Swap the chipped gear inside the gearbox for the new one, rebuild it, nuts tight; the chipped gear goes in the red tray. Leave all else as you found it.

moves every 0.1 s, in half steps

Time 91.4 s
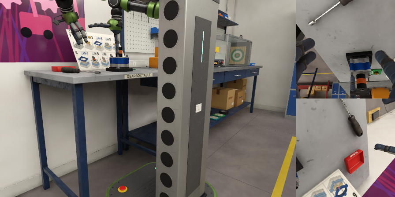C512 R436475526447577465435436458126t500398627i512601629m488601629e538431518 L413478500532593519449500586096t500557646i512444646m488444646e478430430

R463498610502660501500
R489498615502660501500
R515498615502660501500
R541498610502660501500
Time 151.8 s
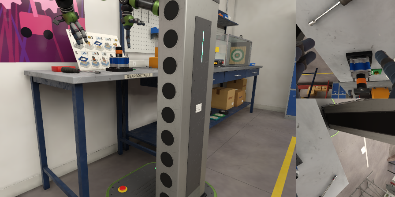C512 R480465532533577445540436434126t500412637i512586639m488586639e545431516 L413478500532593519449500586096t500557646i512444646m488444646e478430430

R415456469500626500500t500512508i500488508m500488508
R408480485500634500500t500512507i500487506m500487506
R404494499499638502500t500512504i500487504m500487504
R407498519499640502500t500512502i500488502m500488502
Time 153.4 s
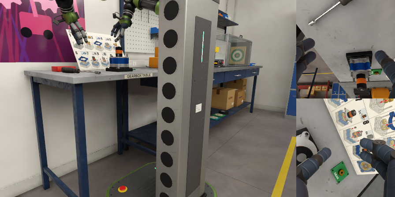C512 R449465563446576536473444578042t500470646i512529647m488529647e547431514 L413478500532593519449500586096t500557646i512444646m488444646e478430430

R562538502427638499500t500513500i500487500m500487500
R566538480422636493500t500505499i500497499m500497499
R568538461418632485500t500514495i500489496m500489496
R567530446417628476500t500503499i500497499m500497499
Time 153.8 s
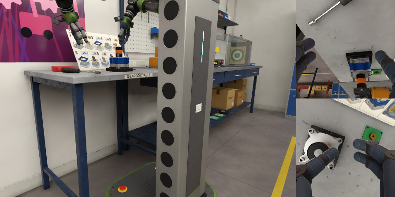C512 R460472560476593529540482590018t500483644i512518645m488518645e550430511 L413478500532593519449500586096t500557646i512444646m488444646e478430430

R566522435419622467500t500512497i500490498m500490498
R553518438436592468500t500498502i500501502m500501502
R534524456464542477500t500504499i500497500m500497500
R517534478493494487500t500495502i500503501m500503501
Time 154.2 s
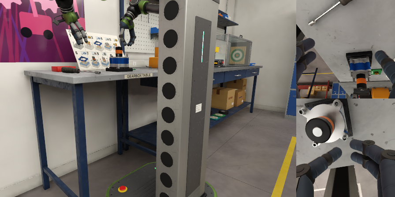C512 R468476551499600503575499566012t500486644i512515646m488515646e551430510 L413478500532593519449500586096t500557646i512444646m488444646e478430430

R507546491512458494500i500502501m500502501
R504550495518446496500
R502546497517446498500
R502534497513460500500
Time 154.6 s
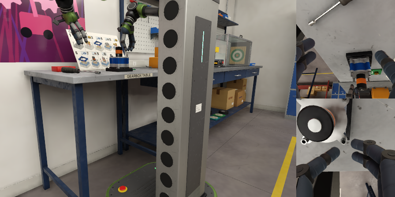C512 R469484551500599511555491583017t500482645i512517647m488517647e551430511 L413478500532593519449500586096t500557646i512444646m488444646e478430430

R501520498507476501500
hold
hold
R501498498
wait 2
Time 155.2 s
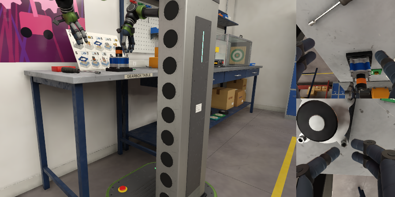C512 R469486550499599513549489587018t500482645i512517647m488517647e550430511 L413478500532593519449500586096t500557646i512444646m488444646e478430430

hold
hold
R501498498
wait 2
R501500498500514500500
R501502496500528500500
R501504496500548500500
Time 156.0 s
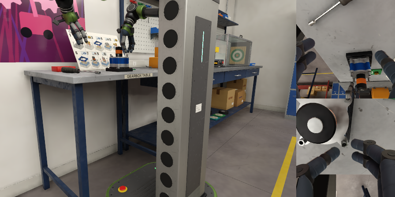C512 R469486550500599513556489582018t500482645i512517647m488517647e551430511 L413478500532593519449500586096t500557646i512444646m488444646e478430430

R499506494500558500500
R501510496500556500500
R499512494502544501500
R500518497502528501500
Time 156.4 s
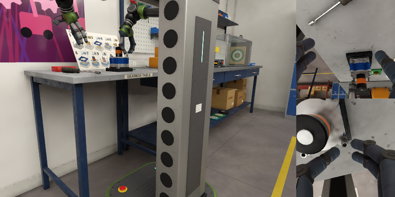C512 R469487550504599513577489562018t500482645i512517647m488517647e554430510 L413478500532593519449500586096t500557646i512444646m488444646e478430430

R501522498
R503518500
hold
hold
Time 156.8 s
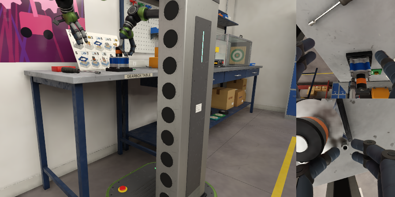C512 R469490550504599513580489559018t500482645i512517647m488517647e555430509 L413478500532593519449500586096t500557646i512444646m488444646e478430430

hold
R501500498
hold
Rt500504500i500495500m500495500
hold
Rt500504500i500495500m500495500
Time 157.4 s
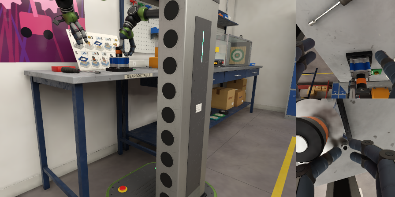C512 R469490550504599513580489559011t500485645i512513647m488513647e555430509 L413478500532593519449500586096t500557646i512444646m488444646e478430430

Rt500504500i500495500m500495500
Rt500504500i500495500m500495500
Rt500504500i500495500m500495500
Rt500499500i500499500m500494500
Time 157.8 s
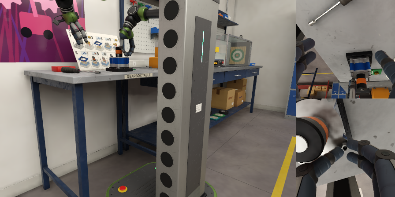C512 R469490550504599513580489559003t500488646i512510648m488508647e555430509 L413478500532593519449500586096t500557646i512444646m488444646e478430430

Rt500502499i500497498m500498499
Rt500506497i500494497m500497498
Rt500511495i500491496m500495496
R501496498500494500500
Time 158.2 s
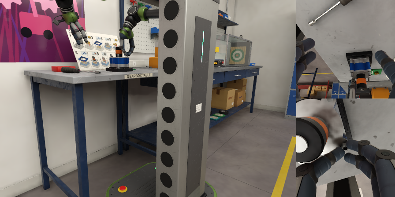C512 R469490550504599513580489559000t500491644i512510647m488503644e555430509 L413478500532593519449500586096t500557646i512444646m488444646e478430430

R503494500500482500500i500490496
R503492500500478500500t500507498
hold
hold
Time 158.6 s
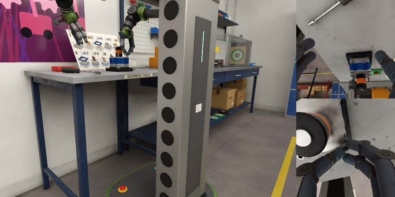C512 R469489550503599513573489567000t500491644i512510647m488502643e554430510 L413478500532593519449500586096t500557646i512444646m488444646e478430430

hold
hold
R504486505500498500500
R505476516500496500500
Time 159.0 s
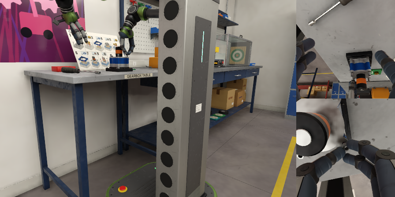C512 R469489550503599513573489568000t500491645i512510647m488502643e554430510 L413478500532593519449500586096t500557646i512444646m488444646e478430430

R507472543500490500500
R512480573500486500500
R516492601500482500500
R519506613500480500500
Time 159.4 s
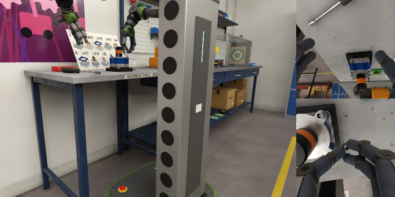C512 R470486562502599513567489573000t500491645i512510647m488502643e549431511 L413478500532593519449500586096t500557646i512444646m488444646e478430430

R517532599501482498500
R512556573501486498500
R509580540
R505592516
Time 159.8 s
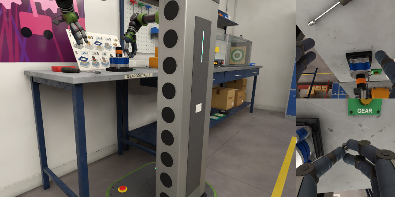C512 R472495574501599513562489578000t500491645i512510647m488502643e542431517 L413478500532593519449500586096t500557646i512444646m488444646e478430430

R502594504
R501590498t500507497i500488495m500498500
R501572498
R501552498
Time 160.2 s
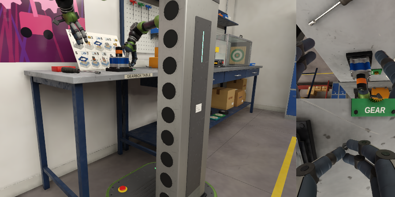C512 R472509574502599513562489578000t500491644i512510647m488501644e540431519 L413478500532593519449500586096t500557646i512444646m488444646e478430430

R503536500
R501526498
R501516498
R501508498
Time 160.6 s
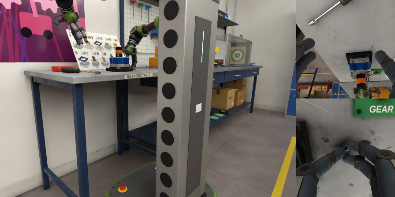C512 R472514574502599513562489578000t500491644i512510647m488501644e539431520 L413478500532593519449500586096t500557646i512444646m488444646e478430430

hold
hold
hold
Rt500503499i500494498m500499500
Rt500499500i500499500m500499500
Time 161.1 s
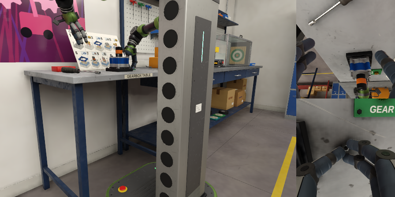C512 R472514574501599513562489578000t500491645i512510647m488501644e539431520 L413478500532593519449500586096t500557646i512444646m488444646e478430430

Rt500498500i500501500m500502500
Rt500497500i500503500m500503500
Rt500497500i500504499m500505500
Rt500493500i500506499m500511501
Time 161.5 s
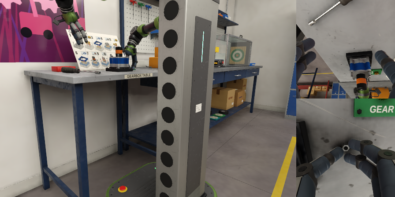C512 R472514574501599513562489578004t500488645i512514647m488505644e539431520 L413478500532593519449500586096t500557646i512444646m488444646e478430430

Rt500492501m500511502
Rt500492501i500503500m500510502
Rt500493501
Rt500494501
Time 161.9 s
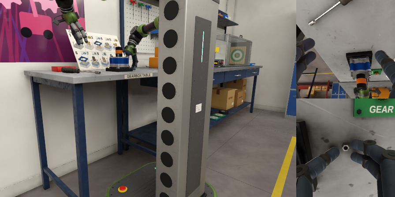C512 R472514574501599513562489578018t500481645i512517646m488515646e539431520 L413478500532593519449500586096t500557646i512444646m488444646e478430430

R501494498t500495501m500502501
R501484498
R501464498
R501442498t500503500
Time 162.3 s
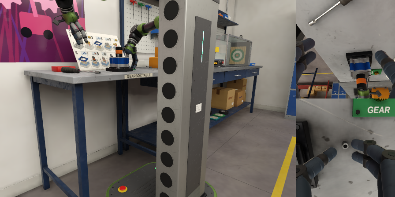C512 R472510574501599513562489578023t500477646i512517647m488517647e539431520 L413478500532593519449500586096t500557646i512444646m488444646e478430430

R501424498t500504500
R501412498t500504500
R500406500
R501404498
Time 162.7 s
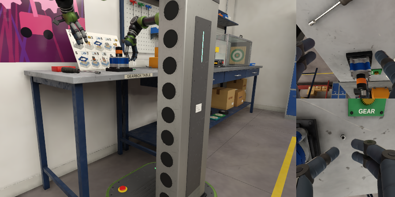C512 R472496574501599514562489578019t500481646i512517647m488517647e541431518 L413478500532593519449500586096t500557646i512444646m488444646e478430430

R489414491500510500500
R470432477500530500500
R446456458500550500500
R426478445500566500500
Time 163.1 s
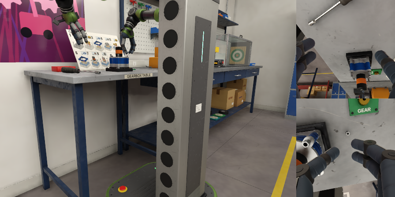C512 R467486571504599513574488566018t500481646i512517647m488517647e542431517 L413478500532593519449500586096t500557646i512444646m488444646e478430430

R421490442500570500500
R428496446499564502500
R448498460499548502500
R471500475500528503500
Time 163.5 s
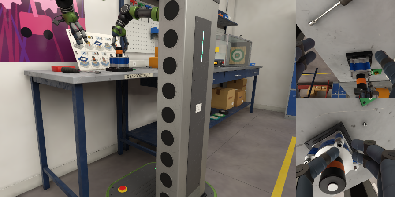C512 R456485563509599511592488538018t500481646i512517647m488517647e541431518 L413478500532593519449500586096t500557646i512444646m488444646e478430430

hold
hold
hold
hold
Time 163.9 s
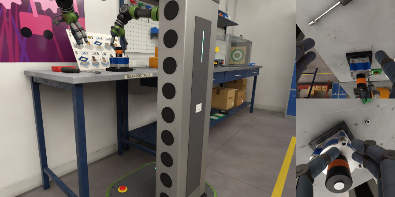C512 R455485562508599511593489535018t500481646i512517647m488517647e541431517 L413478500532593519449500586096t500557646i512444646m488444646e478430430

R500500500500512500500
R498502499500528500500
R498506499500544500500
R498508499499554502500
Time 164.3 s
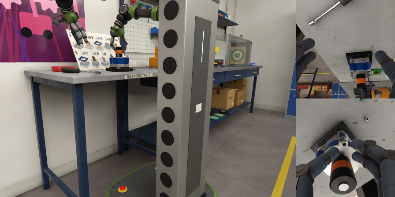C512 R455486562510599510597488520018t500481646i512517647m488517647e541431517 L413478500532593519449500586096t500557646i512444646m488444646e478430430

R498510499499550502500
R498512499500540500500
R498518499500524500500
R500522500
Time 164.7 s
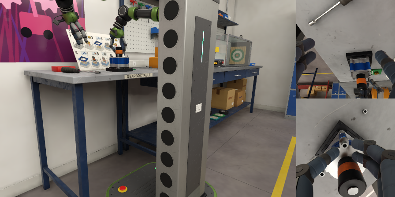C512 R454489562512599507599489499018t500481646i512517647m488517647e542431517 L413478500532593519449500586096t500557646i512444646m488444646e478430430

R501518498
R503510500502502501500
hold
hold
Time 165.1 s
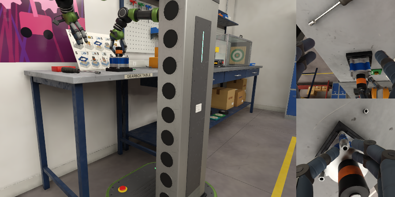C512 R454491562511599507599489498018t500481646i512517647m488517647e542431517 L413478500532593519449500586096t500557646i512444646m488444646e478430430

R501498498
hold
Rt500505500i500495500m500494500
hold
Rt500505500i500495500m500494500
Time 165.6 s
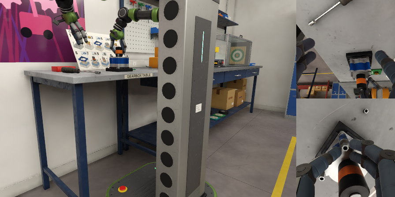C512 R454490562511599507599489498010t500485646i512514647m488512647e542431517 L413478500532593519449500586096t500557646i512444646m488444646e478430430

Rt500505500i500495500m500494500
Rt500505500i500495500m500494500
Rt500505500i500495500m500494500
Rt500502499i500498499m500498499
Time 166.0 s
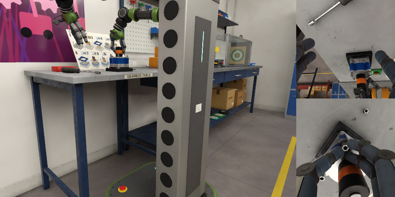C512 R454490562511599507599489498002t500489646i512511647m488506647e542431517 L413478500532593519449500586096t500557646i512444646m488444646e478430430

Rt500505497i500495498m500497498
Rt500509495i500492496m500495497
Rt500510495i500491496m500494497
R501498498500494500500t500509496i500490496
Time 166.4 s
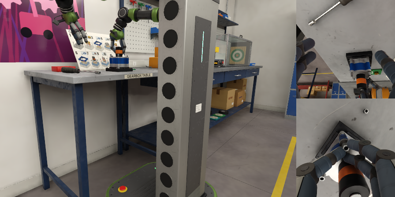C512 R454490562511599507599489498000t500492644i512511647m488502644e542431517 L413478500532593519449500586096t500557646i512444646m488444646e478430430

R503494500500482500500t500508497
R504492498500478500500
R503492500500482500500
hold
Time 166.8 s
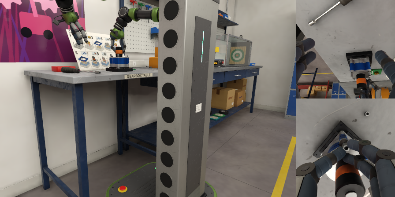C512 R454490562510599508599489508000t500492644i512511647m488502644e542431517 L413478500532593519449500586096t500557646i512444646m488444646e478430430

hold
hold
hold
R509486502500496500500
R519474512500490500500i500489495
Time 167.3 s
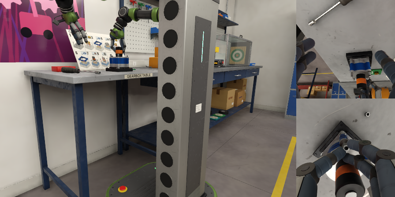C512 R454489562510599508599489509000t500492644i512511647m488502644e542431517 L413478500532593519449500586096t500557646i512444646m488444646e478430430

R544472532500478500500
R570480554500466500500
R593490572500454500500
R605498584500450500500
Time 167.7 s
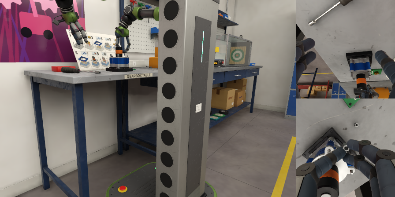C512 R463486569509599510596489524000t500492644i512511647m488502644e544431515 L413478500532593519449500586096t500557646i512444646m488444646e478430430

R602518581500448500500
R590538573500450500500
R562568548501464498500
R533590526
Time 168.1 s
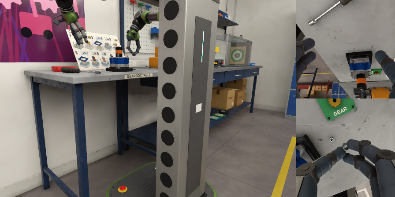C512 R478491581505599511586490550000t500492644i512511647m488502644e543431515 L413478500532593519449500586096t500557646i512444646m488444646e478430430

R512602507
R504602501
R502584497
R502564497
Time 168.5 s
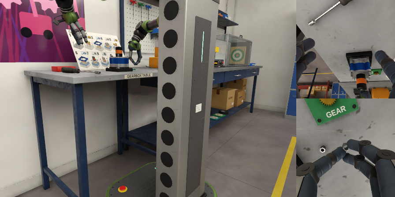C512 R480507582506599512585489552000t500492644i512511647m488502644e542431517 L413478500532593519449500586096t500557646i512444646m488444646e478430430

R501544498
R501532498
hold
R501508498
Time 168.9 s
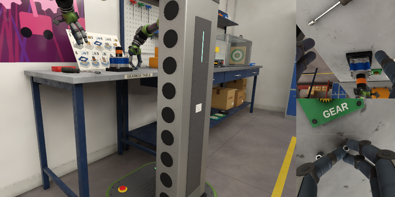C512 R480513582506599512585488552000t500492644i512511647m488502644e541431518 L413478500532593519449500586096t500557646i512444646m488444646e478430430

hold
R501500498
Rt500507498i500488495
hold
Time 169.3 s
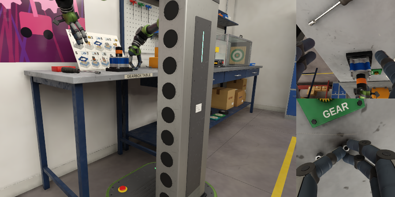C512 R480514582506599512585488552000t500491645i512510647m488501644e541431518 L413478500532593519449500586096t500557646i512444646m488444646e478430430

Rt500503499i500494498m500499500
Rt500500499i500500501m500501500
Rt500499499i500502500m500502500
Rt500497500i500503500m500503500
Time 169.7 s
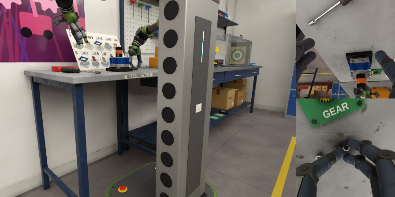C512 R480514582506599512585488552000t500490645i512513647m488503644e541431518 L413478500532593519449500586096t500557646i512444646m488444646e478430430

Rt500496500i500503499m500504500
Rt500493500i500506499m500510501
Rt500492501i500504500m500511502
Rt500492501i500502500m500509502
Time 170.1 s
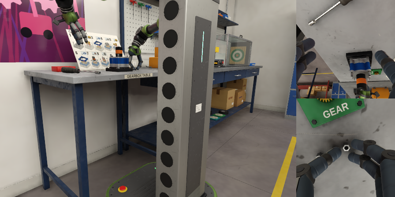C512 R480514582506599512585488552014t500484645i512517647m488512646e541431518 L413478500532593519449500586096t500557646i512444646m488444646e478430430

Rt500493501m500506501
Rt500494501
R501494498t500495501
R501482498
